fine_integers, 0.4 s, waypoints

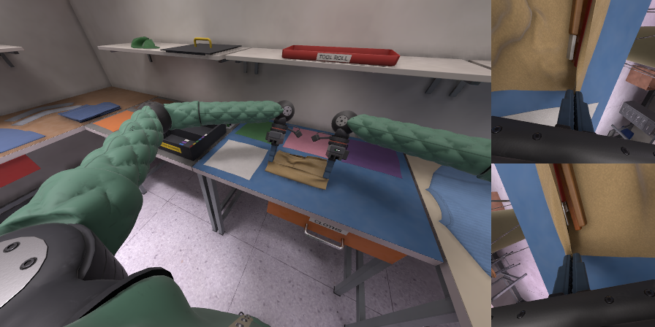R 697 -69 806, -50 2 -87, 87 -3 -50, 2. L 703 163 808, -50 2 -87, -87 2 50, 2. Base. Camera 141 35 1273, 69 31 -66, 41 -91 0
69657,-6914,80621,-19553,-18925,5075,224,70337,16297,80787,19044,-19585,-5248,200,0,0,0

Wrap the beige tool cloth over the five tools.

71057,-6992,79009,-18959,-18343,5857,554,71714,16310,79190,18471,-18988,-6065,0,4,8,0
